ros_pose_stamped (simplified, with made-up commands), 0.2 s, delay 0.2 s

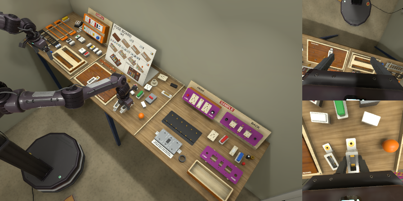R 506 -556 56, 0 0 -100, -24 -97 0, 31. L 444 -20 330, 0 0 -100, 0 100 0, 110. Base. Camera -35 -1055 1270, 46 26 -85, 50 -87 0
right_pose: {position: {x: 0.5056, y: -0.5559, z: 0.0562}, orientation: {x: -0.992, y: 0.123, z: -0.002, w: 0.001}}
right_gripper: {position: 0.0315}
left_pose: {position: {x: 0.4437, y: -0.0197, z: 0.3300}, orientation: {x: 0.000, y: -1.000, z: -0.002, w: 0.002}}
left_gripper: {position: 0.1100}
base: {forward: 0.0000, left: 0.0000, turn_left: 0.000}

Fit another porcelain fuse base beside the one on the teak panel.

right_pose: {position: {x: 0.5193, y: -0.4864, z: 0.0979}, orientation: {x: -0.993, y: 0.120, z: -0.002, w: 0.002}}
right_gripper: {position: 0.0015}
left_pose: {position: {x: 0.4433, y: -0.0196, z: 0.3302}, orientation: {x: 0.000, y: -1.000, z: -0.001, w: 0.001}}
